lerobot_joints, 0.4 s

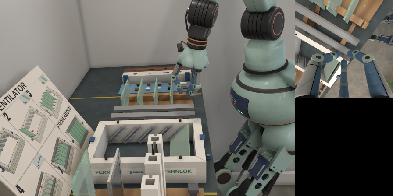R joints -32 4 133 -28 32 -106, 317 152 147, 19 -8 -98, -92 32 -21, 20, tips 0 -18 146, 15 9 147, -16 9 147. Torso joints 265. Base. Camera 617 1056 586, -17 -89 -43, -97 22 -8
{"j1.pos": -31.9, "j2.pos": 3.9, "j3.pos": 132.8, "j4.pos": -27.9, "j5.pos": 32.1, "j6.pos": -106.1, "grip.pos": 14, "thumb_x.pos": 0.0, "thumb_y.pos": -18.0, "thumb_z.pos": 146.2, "index_x.pos": 15.2, "index_y.pos": 8.8, "index_z.pos": 146.9, "middle_x.pos": -16.2, "middle_y.pos": 9.5, "middle_z.pos": 147.0, "t1.pos": 265.0, "forward.pos": 0.0, "left.pos": 0.0, "turn_left.pos": 0.0}

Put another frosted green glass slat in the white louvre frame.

{"j1.pos": -11.3, "j2.pos": 2.2, "j3.pos": 133.5, "j4.pos": -7.3, "j5.pos": 33.4, "j6.pos": -144.9, "grip.pos": 14, "thumb_x.pos": 0.0, "thumb_y.pos": -18.1, "thumb_z.pos": 146.2, "index_x.pos": 15.5, "index_y.pos": 8.9, "index_z.pos": 147.0, "middle_x.pos": -16.0, "middle_y.pos": 9.5, "middle_z.pos": 147.1, "t1.pos": 265.0, "forward.pos": 0.1, "left.pos": 0.1, "turn_left.pos": 0.0}
